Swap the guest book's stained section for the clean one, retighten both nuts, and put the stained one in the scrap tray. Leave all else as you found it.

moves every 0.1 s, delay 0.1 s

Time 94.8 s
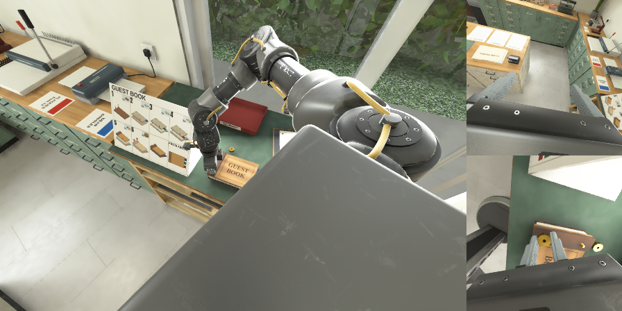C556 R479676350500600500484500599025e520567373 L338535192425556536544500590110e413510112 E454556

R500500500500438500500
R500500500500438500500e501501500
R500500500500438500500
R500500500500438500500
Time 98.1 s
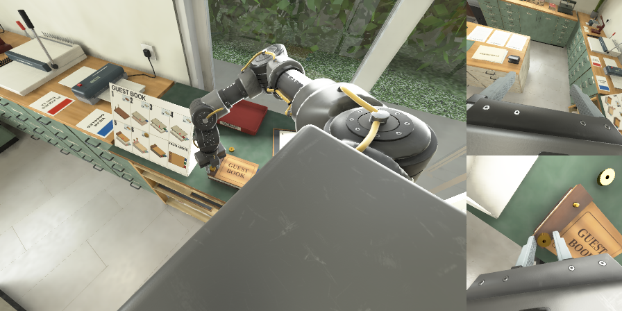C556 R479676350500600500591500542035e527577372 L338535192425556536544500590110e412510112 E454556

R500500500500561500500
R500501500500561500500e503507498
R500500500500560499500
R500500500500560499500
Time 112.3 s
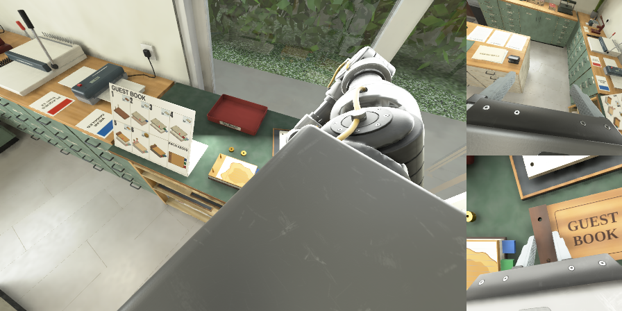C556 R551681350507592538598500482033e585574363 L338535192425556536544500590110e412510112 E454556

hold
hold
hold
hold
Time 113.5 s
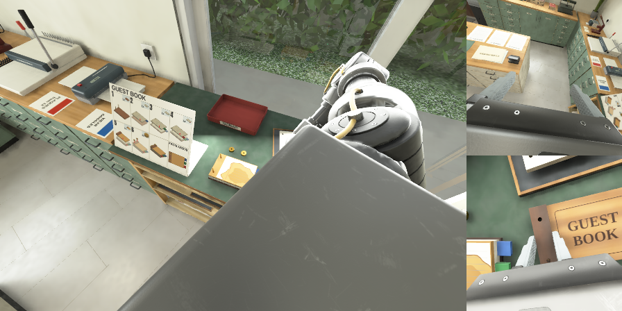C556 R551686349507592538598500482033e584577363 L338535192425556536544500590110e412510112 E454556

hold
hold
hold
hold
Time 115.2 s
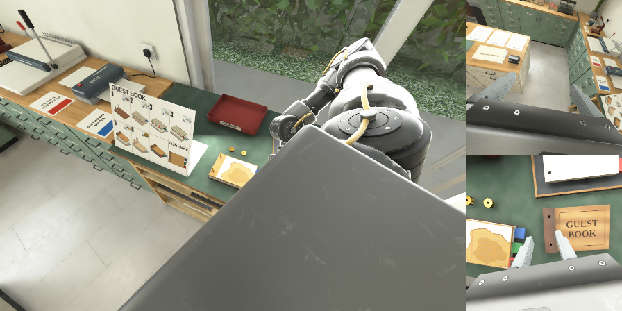C556 R546667347505594533600494501044e579571367 L338535192425556536544500590110e413510112 E454556

R484499491493480495500
R484499491493481495500e483500508
R484499491493480496500e486498505
R484500491493480496500
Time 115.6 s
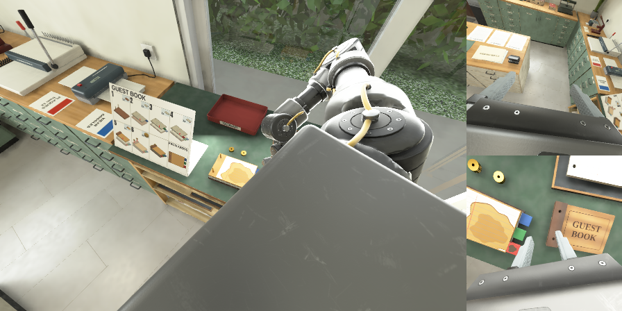C556 R540667344504597526595488528044e573572369 L338535192425556536544500590110e412510112 E454556

R484501491493480497500
R485502491493480497500
R485503491493480498500
R485504491493480498500
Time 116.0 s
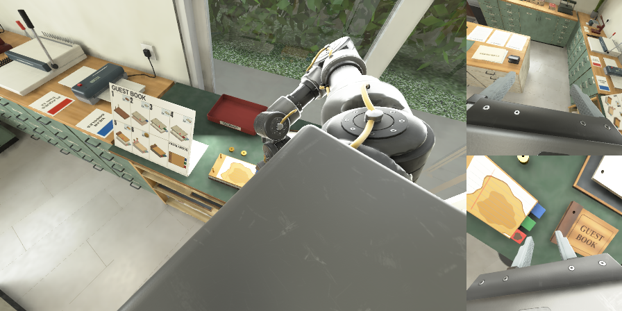C556 R535667340503598518584488553044e569572371 L338535192425556536544500590110e413510112 E454556

R484504491494480499500
R484504490494479499500
R484505491494479499500
R485505491494480499500
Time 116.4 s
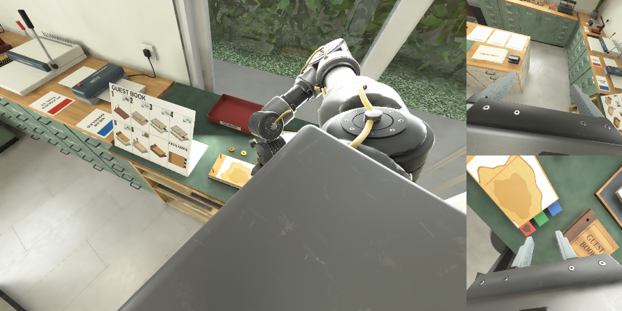C556 R529669337502599510566491575044e565574371 L338535192425556536544500590110e412510112 E454556

R487504492494482500500
R488503493494484501500
R490502495496488501500
R493502496497491501500
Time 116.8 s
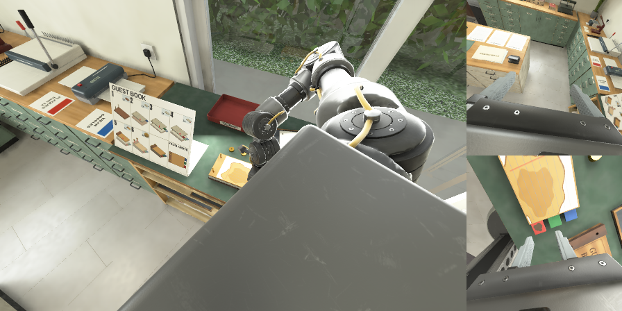C556 R523671334501600503546497589044e563575372 L338535192425556536544500590110e413510112 E454556

R496501497498495500500
R499500499499497500500
R499500500500499500500
R500500500
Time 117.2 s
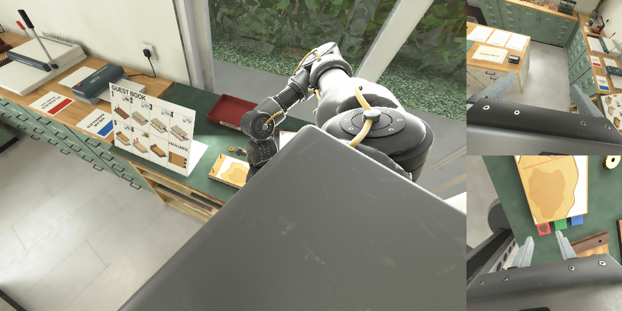C556 R521671332500600500537500593044e561576372 L338535192425556536544500590110e412510112 E454556

hold
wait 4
R500504500e498499501
R500508500
R500515500
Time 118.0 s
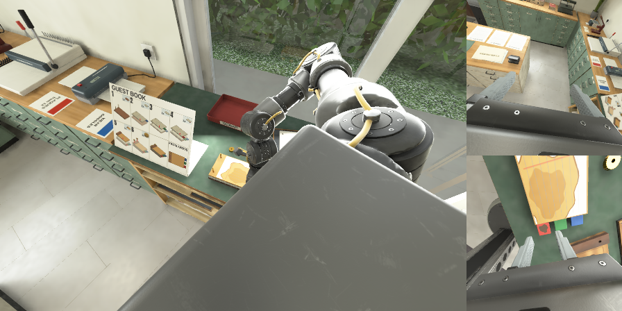C556 R521671332500600500537500593044e561576372 L338535192425556536544500590110e412510112 E454556

R500520499
R500524499
R500522500
R500517500
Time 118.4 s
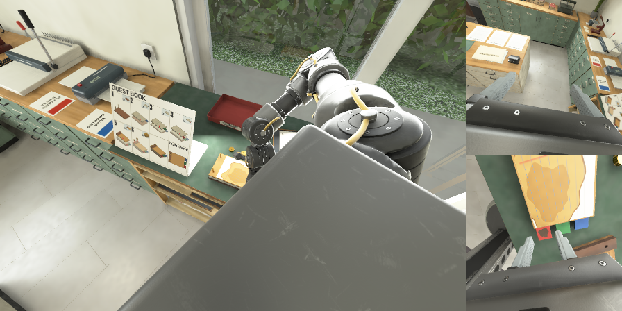C556 R521679332500600500537500593044e561579371 L338535192425556536544500590110e412510112 E454556

R501510500
R501505500
R500502500
hold
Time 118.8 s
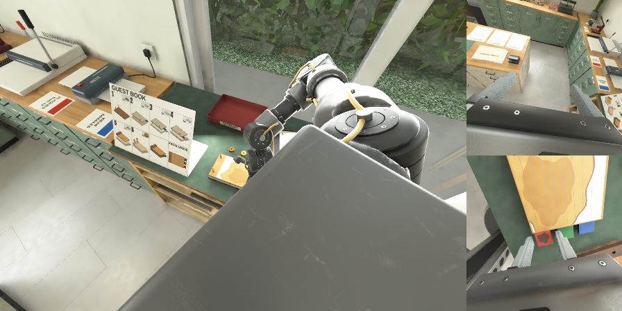C556 R521684332500600500537500593044e561582370 L338535192425556536544500590110e412510112 E454556

R500500500500500500460
R500500500500500500460
R500500500500500500460
R500500500500500500469
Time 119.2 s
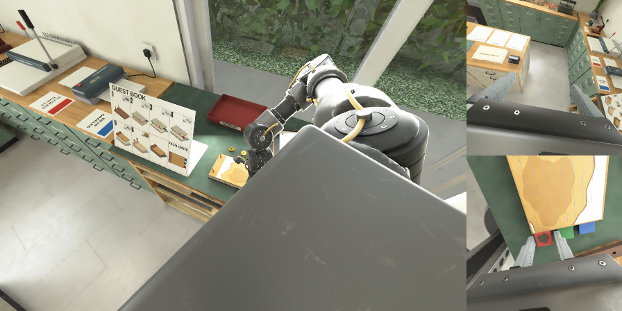C556 R521684332500600500537500593032e561582370 L338535192425556536544500590110e412510112 E454556

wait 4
R500497500
R500494500
R500489500
R500485500
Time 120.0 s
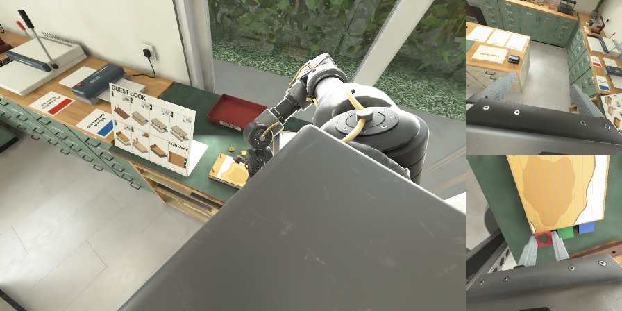C556 R521683332500600499537500593029e561582370 L338535192425556536544500590110e412510112 E454556

R500479500
R500475500
R500473503
R500474509
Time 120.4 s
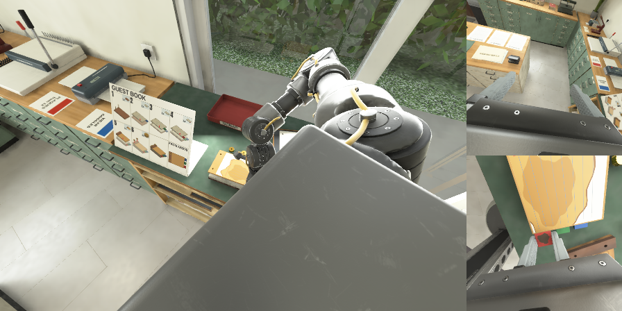C556 R521676332500600500537500593029e561578371 L338535192425556536544500590110e412510112 E454556

R500477520
R501483532
R501490546
R502495556
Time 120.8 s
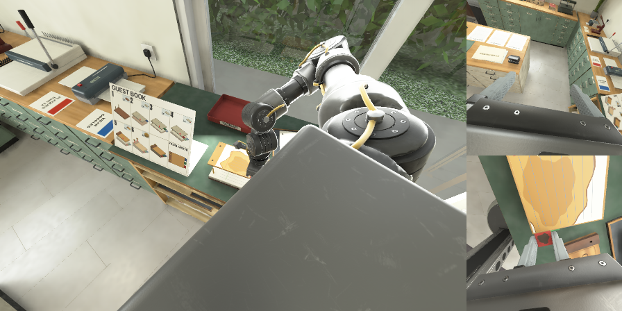C556 R522667339500600499537500593029e566571372 L338535192425556536544500590110e413510112 E454556

R501498562501501501500e519483497
R502499563
R501499564
R501500563501501501500
